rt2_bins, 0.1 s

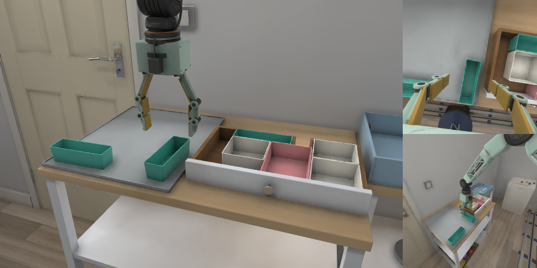R 899 -69 125, 1 -1 -100, 1 -100 1, 129. Base. Camera 147 -441 493, 85 31 -43, 34 -94 -1

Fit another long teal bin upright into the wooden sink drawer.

0 122 146 128 128 127 129 68 128 128 128
